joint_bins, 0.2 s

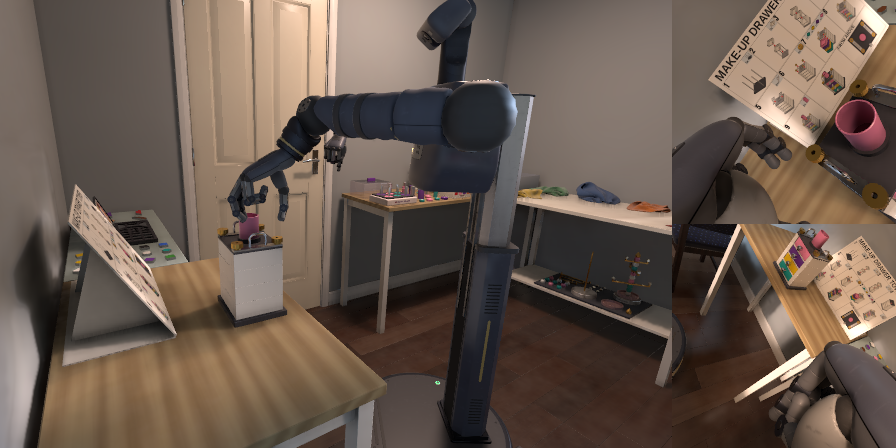R joints 72 105 -74 111 128 -71 -70, 341 -429 266, 0 0 -100, 35 94 0, 0, tips 21 44 80, 18 46 124, 6 43 74, -10 40 66, -22 38 60. L joints 88 77 -89 123 58 -69 59, 497 329 256, -1 1 -100, -99 -11 0, 60, tips 15 -9 124, 24 -84 126, 7 -84 125, -10 -40 66, -22 -39 59. Torso joints 755. Base. Camera 353 1054 437, -1 -97 -26, -100 0 3

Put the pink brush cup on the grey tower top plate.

128 128 128 128 128 128 128 0 128 128 128 128 128 128 128 128 128 128 128 128 128 128 128 127 153 131 125 154 153 72 160 128 128 128 128 128 128 128 128 128 128 128 128 128 128 128 128 128 128 128
